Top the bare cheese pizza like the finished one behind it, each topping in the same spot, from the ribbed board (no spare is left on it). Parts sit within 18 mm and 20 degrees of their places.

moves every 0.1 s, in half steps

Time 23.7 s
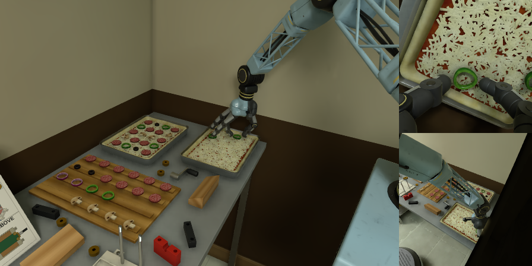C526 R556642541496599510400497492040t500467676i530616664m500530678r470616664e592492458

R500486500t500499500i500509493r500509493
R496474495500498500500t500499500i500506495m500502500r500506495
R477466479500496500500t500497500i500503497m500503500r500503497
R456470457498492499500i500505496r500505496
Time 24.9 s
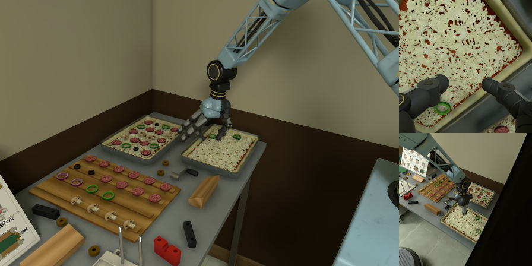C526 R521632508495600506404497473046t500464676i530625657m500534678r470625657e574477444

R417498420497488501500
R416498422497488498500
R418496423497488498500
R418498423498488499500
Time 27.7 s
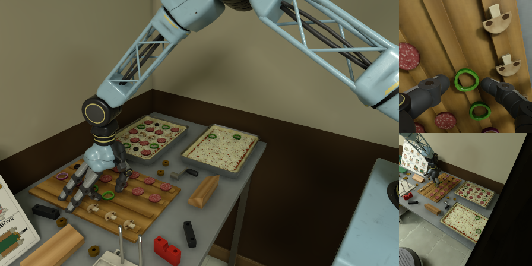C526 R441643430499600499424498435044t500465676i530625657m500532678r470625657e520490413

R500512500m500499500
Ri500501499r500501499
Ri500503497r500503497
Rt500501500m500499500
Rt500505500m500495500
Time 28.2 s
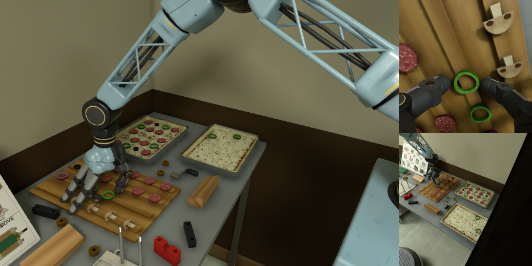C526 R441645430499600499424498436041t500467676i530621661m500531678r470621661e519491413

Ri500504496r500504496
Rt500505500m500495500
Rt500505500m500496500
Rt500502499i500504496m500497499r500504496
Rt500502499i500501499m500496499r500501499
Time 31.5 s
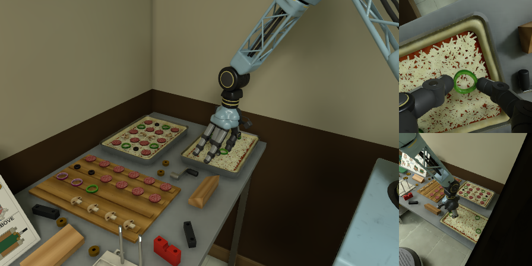C526 R534633489498600498424497435031t500471675i530611668m500525678r470611668e585470443

R578514549500500500500
R559518538
R539520524
R519514511
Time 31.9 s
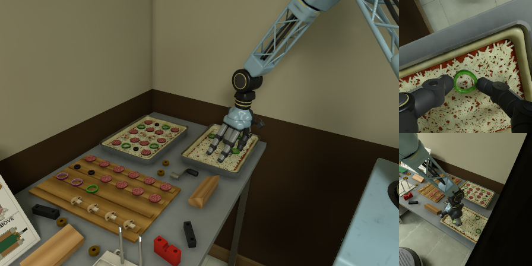C526 R547637497498600498424497435031t500471675i530611668m500525678r470611668e593474447

hold
hold
hold
R500510496
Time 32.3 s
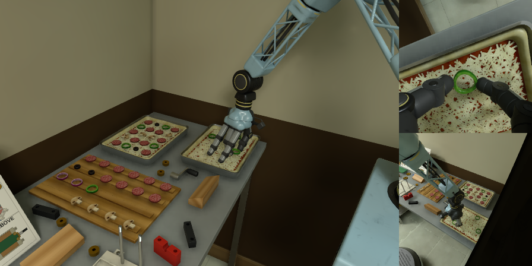C526 R548637497498600498424497435031t500471675i530611668m500525678r470611668e593474448

R500522493t500502500i500505496m500498500r500505496
R500524493t500501500i500502499m500499500r500502499
R499514497t500499500i500501500m500501500r500501500
R500506500
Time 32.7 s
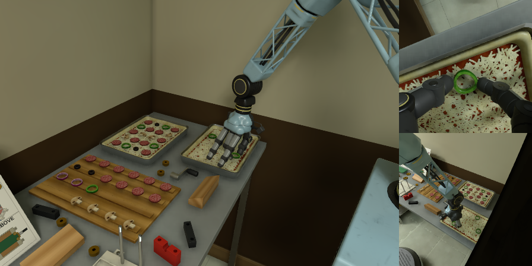C526 R548641496498600498424497435032t500471676i530612668m500526678r470612668e592476449

R500504500t500499500m500501500
Rt500498500m500501500
Rt500497500m500503500
Rt500497500
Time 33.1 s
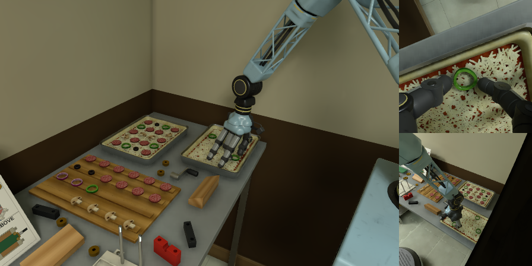C526 R548642496498600498424497435036t500469676i530611668m500528678r470611668e592477449

Ri500506495m500503500r500506495
R500498500i500507494m500502500r500507494
R500486500t500499500i500506496m500502500r500506496
R498472496t500499500i500513489m500502500r500513489
R485456486t500496500i500511491m500504500r500511491
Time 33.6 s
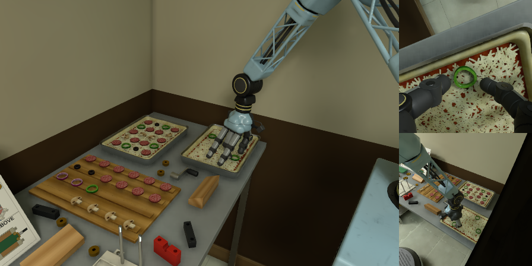C526 R548639496498600498424497435041t500467676i530617664m500531678r470617664e593475448

R465448472i500508493r500508493
R442454456500502500500
R425464443
R418476435500502500500i500502498m500501500r500502498
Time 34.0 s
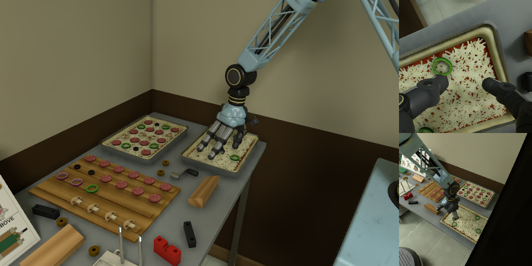C526 R537630488498600499423497436048t500463676i530623659m500534678r470623659e587467441

R416484433501502498500
R417490432501504498500
R415494432
R415498432500502500500
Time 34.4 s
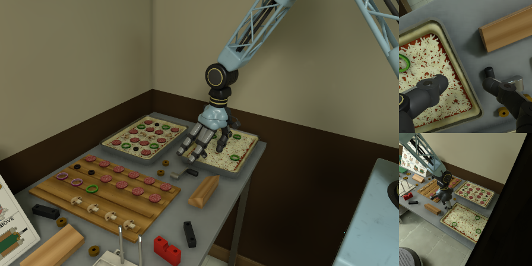C526 R523628476499600499422499438049t500463676i530623659m500535678r470623659e574464434

R415500432498502499500
R415504432
R415508432500502500500
R416512433
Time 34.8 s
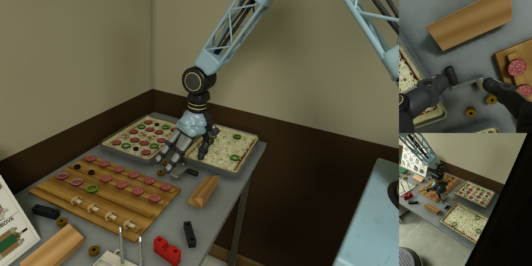C526 R503628460500600499421499439049t500463676i530623659m500535678r470623659e561464427

R418516435500504500500
R424524440
R437532450500502500500
R458536465
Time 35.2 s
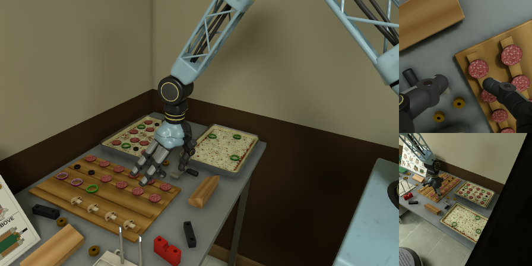C526 R488633448500600499420500440049t500463676i530623659m500535678r470623659e548468422

R476532481
R491520492
hold
hold
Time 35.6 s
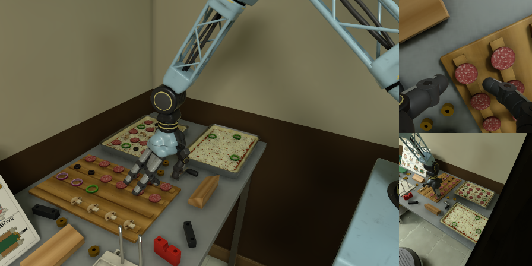C526 R485638445500600499420500440049t500463676i530623659m500535678r470623659e543472422

R500498500
R500502500
R498520499
R498536499502502501500t500502500i500502498m500498500r500502498
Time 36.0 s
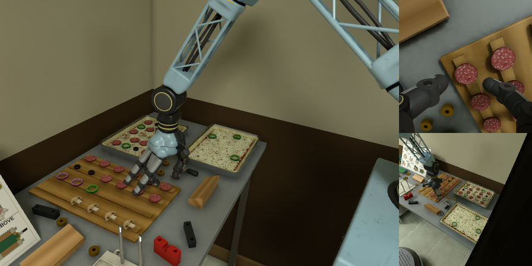C526 R485638445500600499420499440049t500463676i530623659m500535678r470623659e543473422

R498538499t500503499i500501499m500496499r500501499
R500528500t500501500i500502498m500499500r500502498
R500514500i500504496m500499500r500504496
Ri500504496r500504496
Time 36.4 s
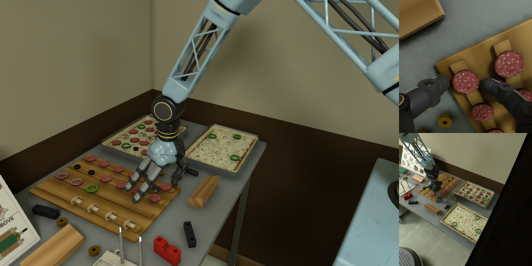C526 R484645445499600500419500441045t500465675i530622660m500533678r470622660e540476423

Rt500501500i500503497m500499500r500503497
Rt500504500m500495500
hold
Rt500504500m500495500
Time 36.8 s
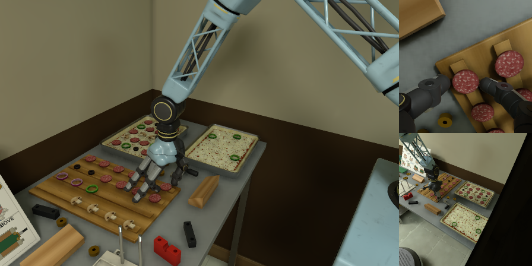C526 R484645445500600500419500441040t500466676i530621660m500529678r470621660e539476422

Rt500504500m500496500
Rt500504500
Rt500501500
Rt500502500i500501499m500496499r500501499
Rt500503499i500499501m500495498r500499501
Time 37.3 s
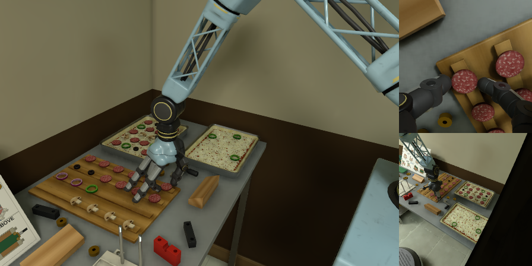C526 R484645445500600500419500441037t500468676i530621661m500527678r470621661e539476422

Ri500498502r500498502
Ri500498501m500496499r500498501
hold
Ri500498501r500498501
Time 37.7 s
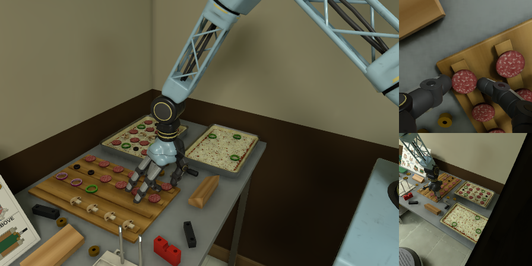C526 R484645445500600500419500441035t500468675i530617663m500526677r470617663e539476422

R500498500i500495504r500495504
R500488500
R501472503
R509454517500504500500i500499500m500497500r500499500
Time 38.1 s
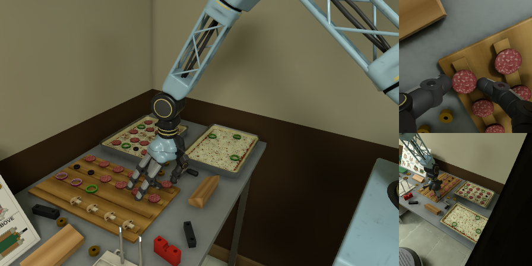C526 R484641446499600500419500441035t500468675i530612667m500526677r470612667e541475422

R518442536500508500500i500501499r500501499
R533446562501512503500i500500499r500500499
R541456583501514503500
R548468594501514503500
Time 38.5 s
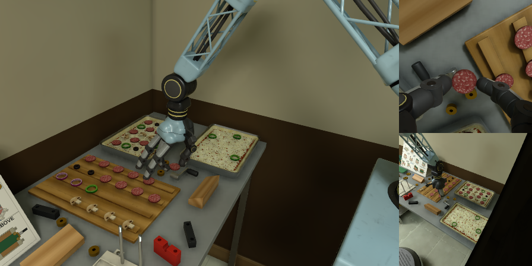C526 R491631459498600501414499448034t500468675i530612666m500526678r470612666e550469424

R545476599501514503500
R548482599501514503500
R548488599501514503500
R550490600503514502500
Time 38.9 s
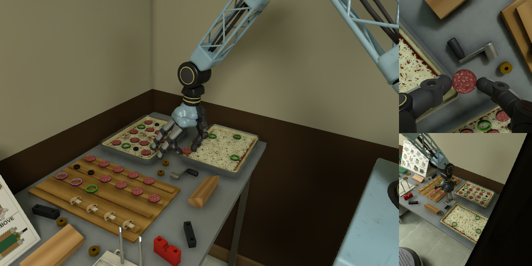C526 R500628480496600502410497457034t500469675i530612666m500526678r470612666e561469432

R550492600503514502500
R548494599503514502500
R548498599502514504500
R548498599502514504500
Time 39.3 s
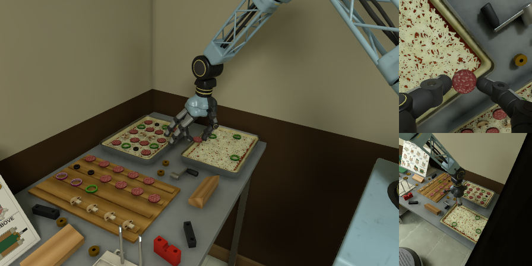C526 R509627497495600503406496465034t500469675i530612666m500526678r470612666e569473439

R548500599503514502500
R548502599503514502500
R548504599503514502500
R548506599503514502500
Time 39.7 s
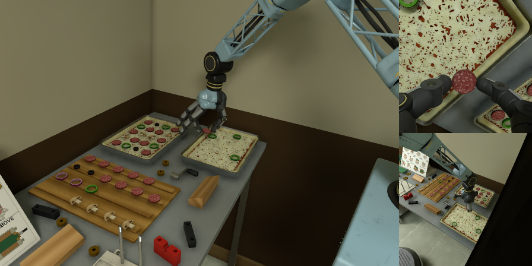C526 R520627521493600506403495476034t500469675i530612666m500526678r470612666e576480447

R548508599503514502500
R548512599503514502500
R547516596503514502500
R544522590503514502500
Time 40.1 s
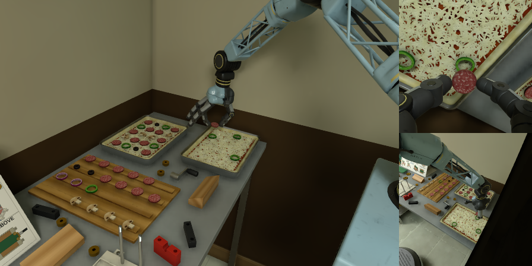C526 R529630541493599508401494485034t500469675i530612666m500526678r470612666e581490455

R536528575503512502500
R526532553503510502500
R516530531
R506520513
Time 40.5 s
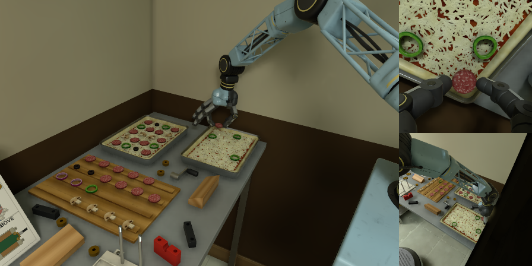C526 R534635550492599509401493491034t500469675i530612666m500526678r470612666e583500460

hold
hold
hold
R498500499500502500500
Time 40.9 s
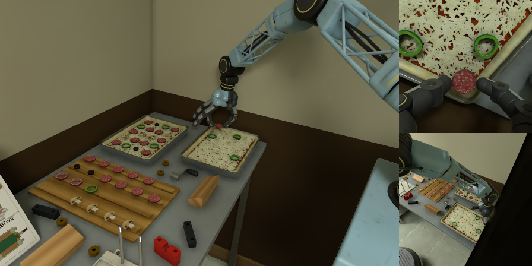C526 R534636551492599509401493491034t500469675i530612666m500526678r470612666e583501460

R500502500
R497512501
R496522502t500502500i500501500r500501500
R496522502t500501500i500501500m500499500r500501500
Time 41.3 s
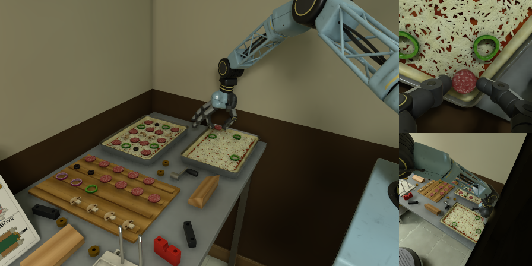C526 R534639551492599509401493492034t500469675i530613666m500526678r470613666e582503461

R498514503t500499500i500499500m500501500r500499500
R502504501
R500504500t500498500m500501500
Rm500501500
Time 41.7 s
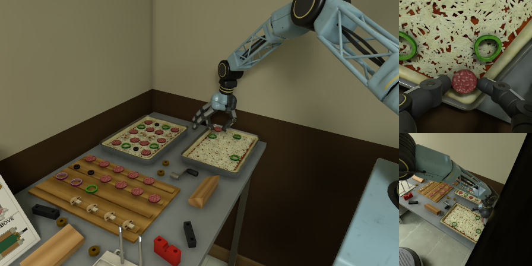C526 R534641551492599509401493492037t500467676i530611666m500527678r470611666e582504461

Rt500497500i500501500m500503500r500501500
Rt500496500m500504500
Rt500497500i500504498m500505500r500504498
R501498498t500499500i500507495r500507495
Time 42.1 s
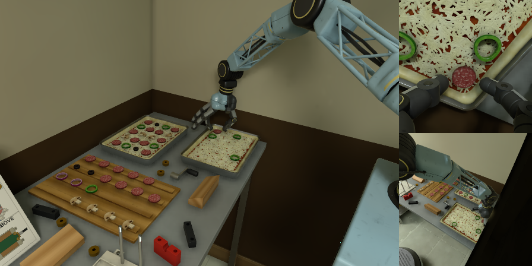C526 R534641551492599509401493492044t500464676i530614665m500531678r470614665e582505462

R501486498t500501500i500508494r500508494
R499474495i500506495r500506495
R486466473500496500500i500505496m500501500r500505496
R471470443498490499500i500504497r500504497
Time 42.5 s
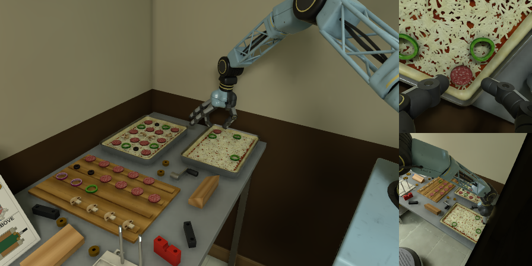C526 R533637550492599509401493491045t500465676i530621659m500533678r470621659e582500460

R458476414498486499500
R453482400498484499500
R449488395498482499500
R449492395497482498500
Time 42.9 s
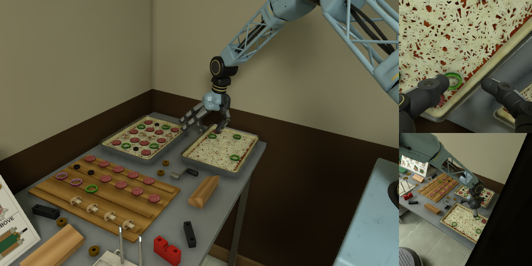C526 R524633530492599508402493480045t500465676i530624657m500533678r470624657e578488453

R449494395497482498500
R450494393497484498500
R449494395497484498500
R449494395497482498500
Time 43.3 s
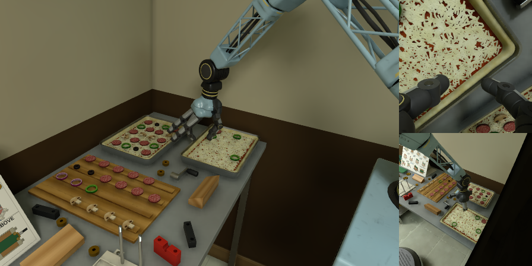C526 R512632506492600505406494467045t500465676i530624657m500533678r470624657e572479445

R447498394497482498500
R449498395497482498500
R447498394498484496500
R449498395499484497500
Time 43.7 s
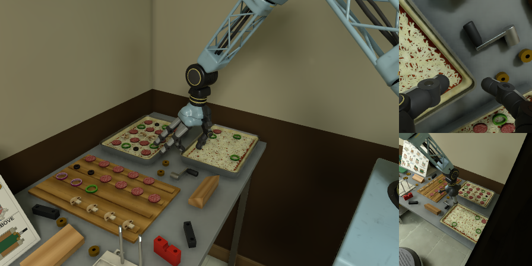C526 R502631484494600503410496456045t500465676i530624657m500533678r470624657e564473437

R450500393498482499500
R449500395497482498500
R449500395497482498500
R447502394497484498500
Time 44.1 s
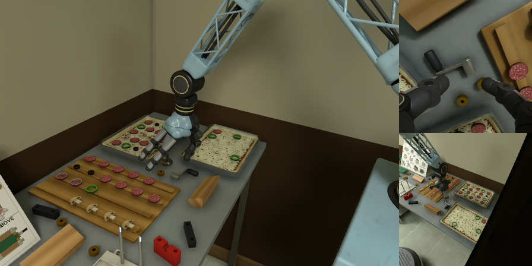C526 R493631465494600502416496446045t500465676i530624657m500533678r470624657e556469429

R449502395498484499500
R451502396499482497500
R449502395499482497500
R447504394499482497500
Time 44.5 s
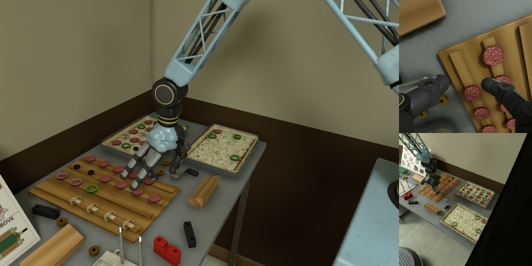C526 R481632441496600501424497435045t500465676i530624657m500533678r470624657e546467419

R450506393497484498500
R450506393497484498500
R449506395498482499500
R449508395499482497500
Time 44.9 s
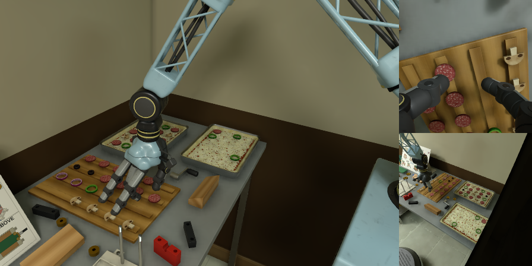C526 R471633419497600499433498426045t500465676i530624657m500533678r470624657e537467409

R454512402499484497500
R460516415498486499500
R468518437500488500500
R477516456500492500500
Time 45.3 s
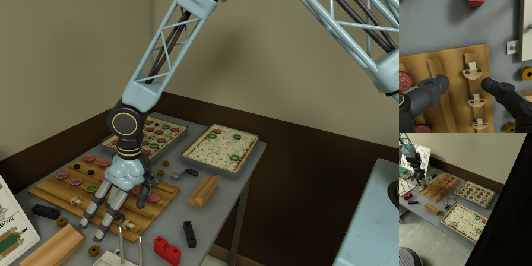C526 R464636403499600499440499420045t500465676i530624657m500533678r470624657e528470401

R490510478
hold
R502500501
hold
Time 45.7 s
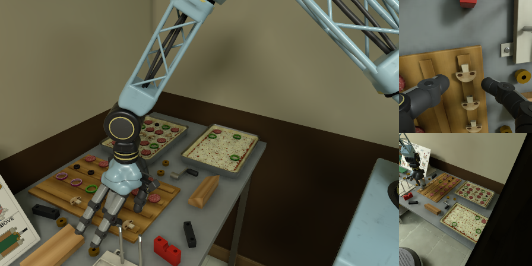C526 R463637401499600499440498420045t500465676i530624657m500533678r470624657e526471399

R500504500
R502520501
R503536502t500501500m500498500
R502538501t500502500m500496499
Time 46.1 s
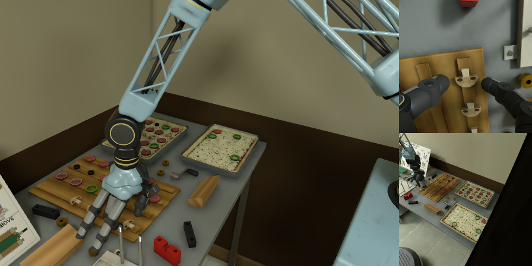C526 R463642401499600499440498420044t500465676i530624657m500532678r470624657e524473400

R500528500t500503500i500496504m500495499r500496503
R500512500499498502500t500501500i500500499m500499500r500500499
Ri500501499
hold
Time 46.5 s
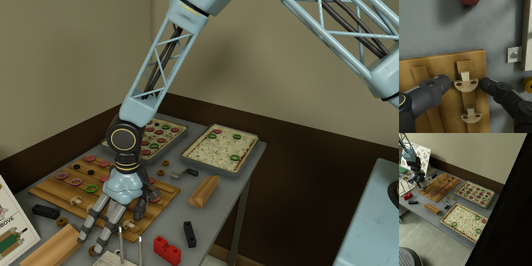C526 R463645401499600498441498419040t500467676i530624657m500530678r470623657e522476401

Rt500501500m500499500r500502499
Rt500504500m500495500
hold
Rt500504500m500495500
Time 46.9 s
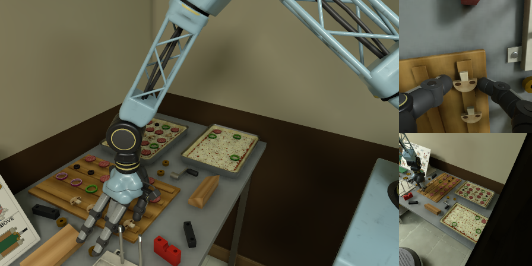C526 R463645401498600498441498419033t500470676i530625657m500526678r470625657e523476401

Rt500504500m500496500
Rt500502500i500498501m500496499r500498502
Ri500494505r500495504
Rt500503499i500493506m500494498r500494505
Ri500494505m500495499r500494505
R500502500i500493506r500493505
